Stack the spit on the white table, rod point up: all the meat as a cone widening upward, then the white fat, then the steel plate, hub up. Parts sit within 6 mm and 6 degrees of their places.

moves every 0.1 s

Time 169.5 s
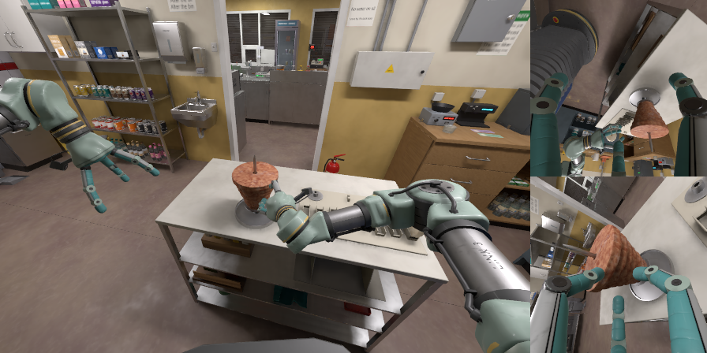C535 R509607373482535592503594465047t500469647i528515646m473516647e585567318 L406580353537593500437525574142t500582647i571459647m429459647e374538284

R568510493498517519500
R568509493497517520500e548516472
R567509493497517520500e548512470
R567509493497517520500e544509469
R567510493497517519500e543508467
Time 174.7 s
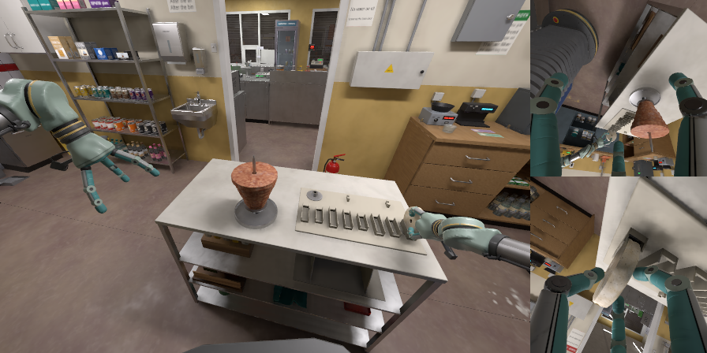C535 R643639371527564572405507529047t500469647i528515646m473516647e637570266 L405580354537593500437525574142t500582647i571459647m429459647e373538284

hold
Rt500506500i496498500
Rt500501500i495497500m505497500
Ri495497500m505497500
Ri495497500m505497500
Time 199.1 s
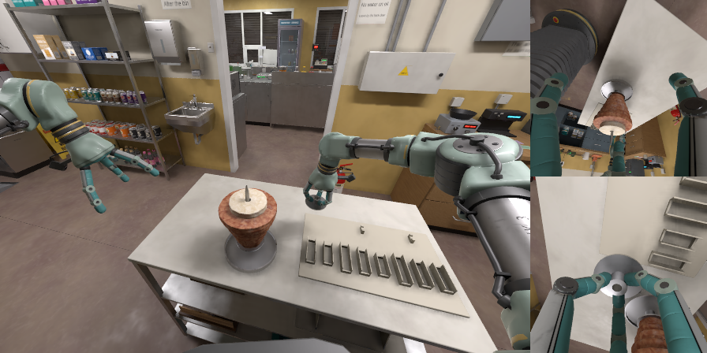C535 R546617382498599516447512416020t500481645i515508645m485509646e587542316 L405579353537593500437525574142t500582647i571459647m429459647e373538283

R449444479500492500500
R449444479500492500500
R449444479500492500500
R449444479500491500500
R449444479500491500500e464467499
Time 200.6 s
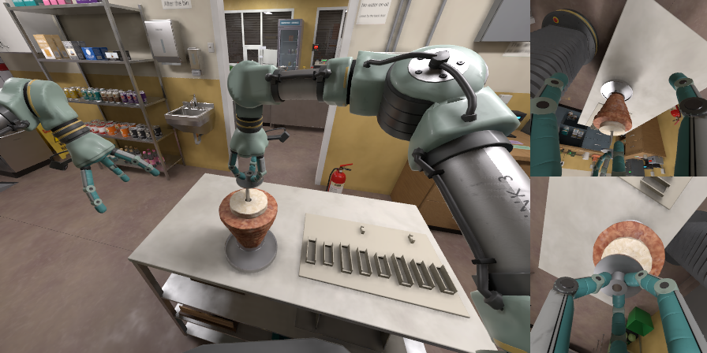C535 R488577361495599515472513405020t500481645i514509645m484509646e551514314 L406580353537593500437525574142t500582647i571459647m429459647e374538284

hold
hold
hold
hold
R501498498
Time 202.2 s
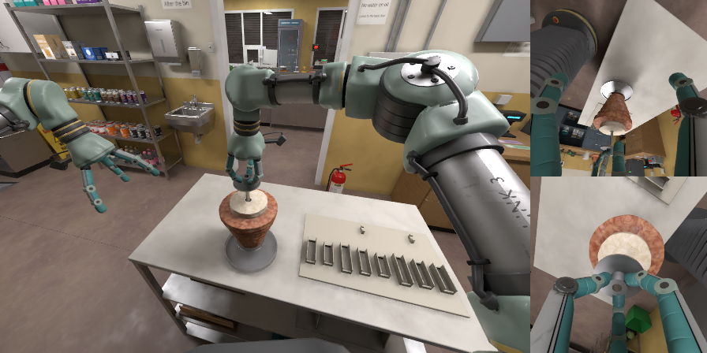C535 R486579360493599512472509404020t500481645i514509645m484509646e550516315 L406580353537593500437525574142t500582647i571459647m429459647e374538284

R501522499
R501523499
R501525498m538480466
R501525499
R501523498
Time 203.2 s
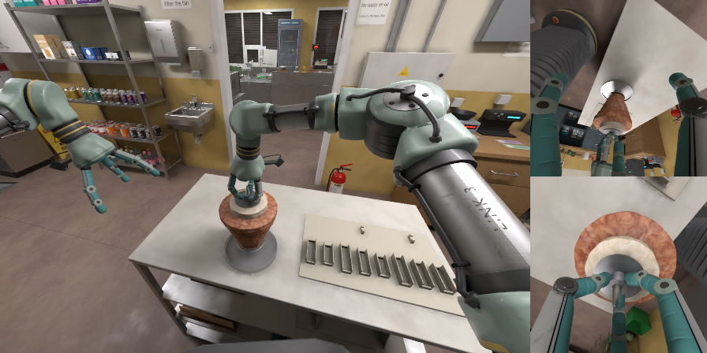C535 R486595361493599510472508404020t500481645i515509645m485510646e550524318 L406580353537593500437525574142t500582647i571459647m429459647e374538283

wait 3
R502498499
hold
hold
R502499499t500515493i479489488m522488487
Rt500501500i499500500m501500500
Rt500499500i501501500m499501500
Rt500497500i502501500m498501500
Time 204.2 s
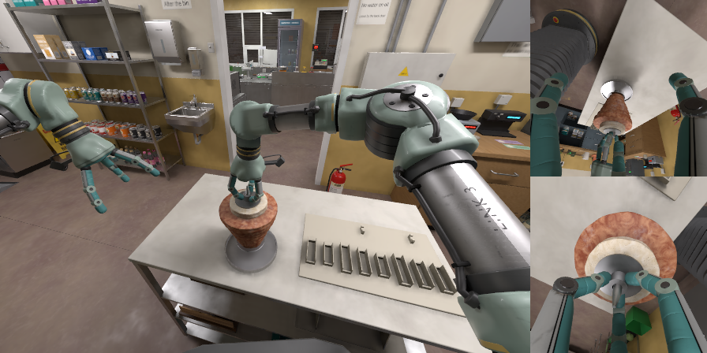C535 R486595361493599510472508404024t500479645i516510646m483511647e551524318 L406580353537593500437525574142t500582647i571459647m429459647e374538284

Rt500497499i502501499m498501499
Rt500491500i508505500m492505500
Rt500484501i516509500m484509500
Rt500487501i514508501m486507500
Rt500492501
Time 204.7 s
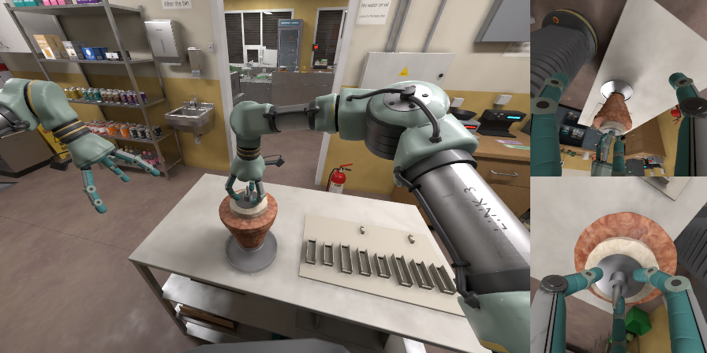C535 R486595361493599510472508404052t500465646i528517646m471518646e551524318 L406580353537593500437525574142t500582647i571459647m429459647e374538284

Rm497501500
R501494498i504502501
R502486498i504502501
R502475499
R502465499i501500500
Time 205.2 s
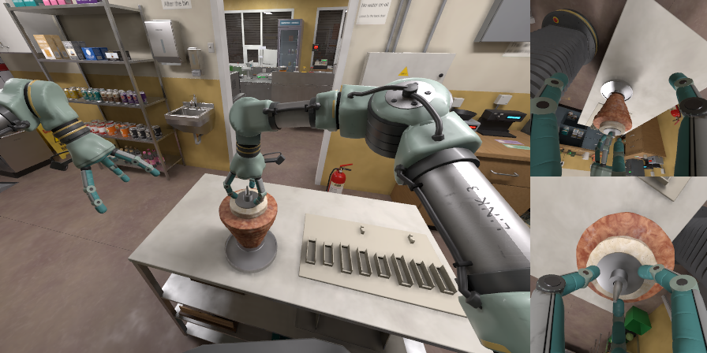C535 R486592361493599510472508404060t500462646i534520647m467519646e551522318 L406580353537593500437525574142t500582647i571459647m429459647e374538283

R504460498i499499500
R509459496
R521465493e514482491
R536475491e530484491
R550485488e544487491
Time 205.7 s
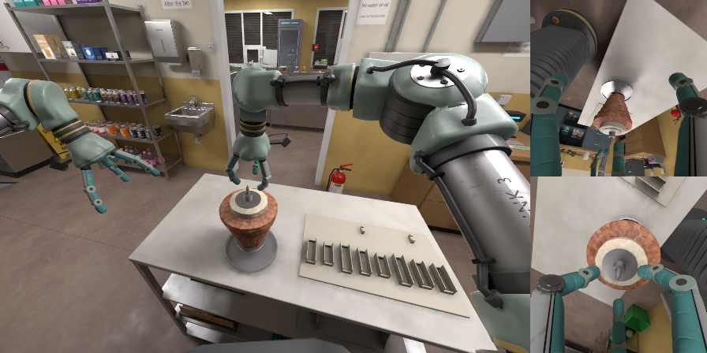C535 R491578360493599511472508404059t500462646i533519647m467519646e555515314 L406580353537593500437525574142t500582647i571459647m429459647e374538284

R559492486e554492490
R564496484e558496489
R565498484e559500487
R565499483e558502485
R565499483e557504482
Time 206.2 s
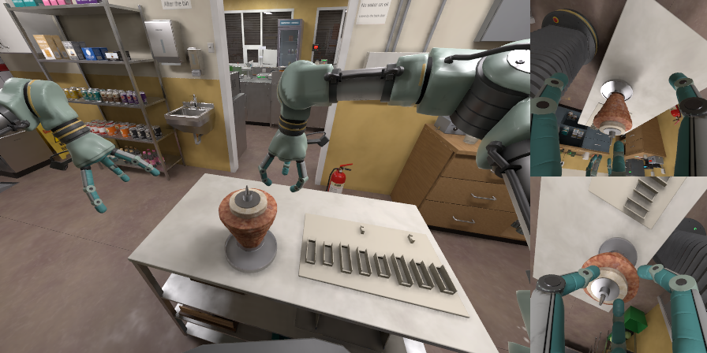C535 R514576354493599511472508404059t500462646i533519647m467519646e577512309 L406579353537593500437525574142t500582647i571459647m429459647e374538284

R555500486e547505484
R537499490
hold
hold
hold
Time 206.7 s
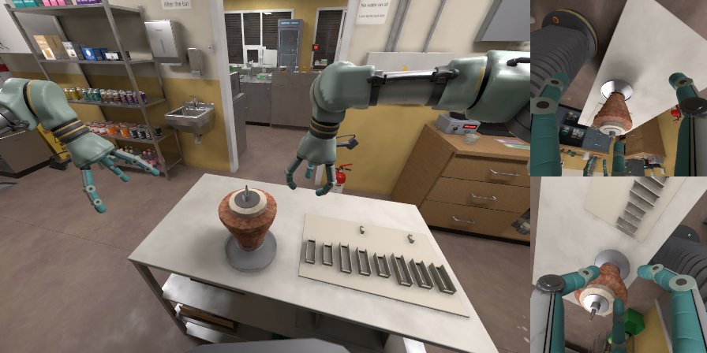C535 R527576351493599511472508404059t500462646i533519647m467519646e589513304 L405579353537593500437525574142t500582647i571459647m429459647e373538284

hold
hold
hold
hold
hold
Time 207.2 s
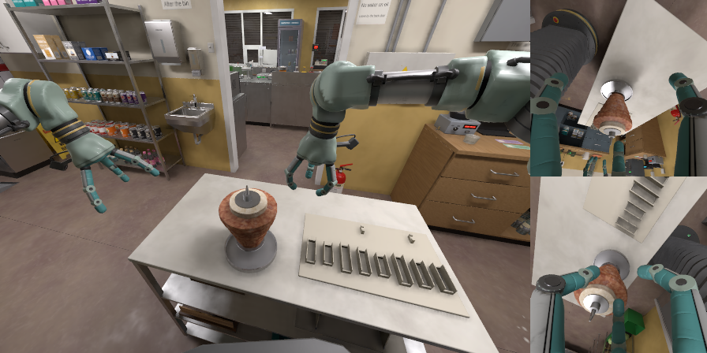C535 R527576351493599510472508404059t500462646i533519647m467519646e590513304 L406580353537593500437525574142t500582647i571459647m429459647e374538284

hold
hold
hold
hold
hold
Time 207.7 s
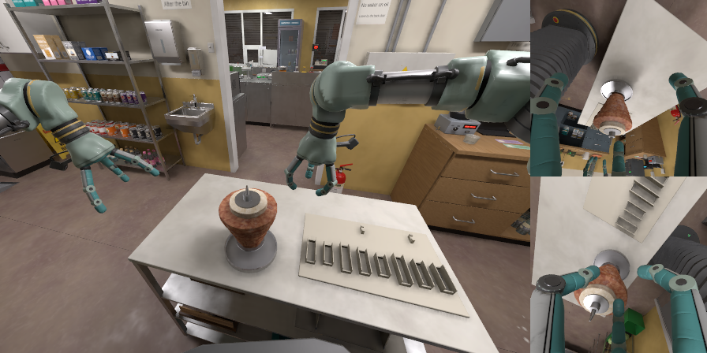C535 R527576351493599510472508404059t500462646i533519647m467519646e590513304 L405580353537593500437525574142t500582647i571459647m429459647e374538284

hold
hold
hold
hold
hold
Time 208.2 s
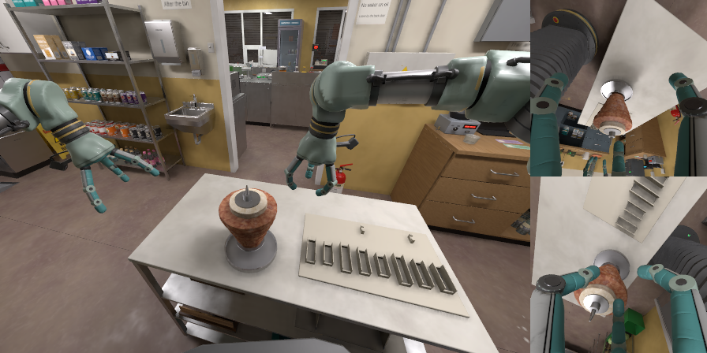C535 R527576351493599510472508404059t500462646i533519647m467519646e590513304 L405580353537593500437525574142t500582647i571459647m429459647e374538284

done
